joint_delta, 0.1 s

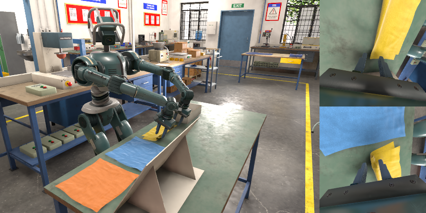R joints 86 11 -114 51 -65 83 -54, 522 -110 44, -32 0 -95, -95 1 32, 34. L joints 80 11 -101 50 103 -89 -53, 522 98 44, -32 0 -95, -95 2 32, 34. Torso joints 401. Base. Camera 1122 -1089 621, -50 80 -33, 85 53 1

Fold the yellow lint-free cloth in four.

R552536481598489452551508 L533538501590479525552508 T501 B500500500
